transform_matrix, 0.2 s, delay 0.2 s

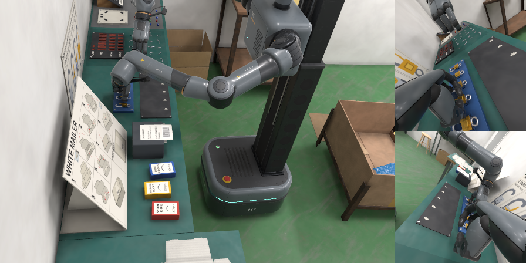R 572 -123 101, 0 -1 -100, 24 97 -1, 4, tips 17 32 107, 25 61 109, 6 44 75, -13 40 67. L 667 84 22, 0 2 -100, -14 99 2, 0, tips 17 -36 108, 25 -57 109, 6 -45 63, -13 -42 57. Camera 687 1324 1040, -20 -69 -69, -98 17 11
right matrix: -0.970 0.245 -0.003 0.572 0.245 0.970 -0.008 -0.123 0.001 -0.009 -1.000 0.101; gripper: 0.004; thumb: 0.017 0.032 0.107; index: 0.025 0.061 0.109; middle: 0.006 0.044 0.075; ring: -0.013 0.040 0.067
left matrix: -0.990 -0.141 0.004 0.667 -0.141 0.990 0.017 0.084 -0.006 0.017 -1.000 0.022; gripper: 0.000; thumb: 0.017 -0.036 0.108; index: 0.025 -0.057 0.109; middle: 0.006 -0.045 0.063; ring: -0.013 -0.042 0.057

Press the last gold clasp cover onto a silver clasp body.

right matrix: -0.970 0.244 -0.003 0.572 0.245 0.970 -0.008 -0.123 0.001 -0.009 -1.000 0.101; thumb: 0.017 0.031 0.107; middle: 0.006 0.043 0.075; ring: -0.013 0.040 0.066
left matrix: -0.990 -0.142 0.003 0.666 -0.141 0.990 0.017 0.084 -0.006 0.017 -1.000 0.019; thumb: 0.019 -0.041 0.104; index: 0.025 -0.052 0.106; middle: 0.006 -0.045 0.064
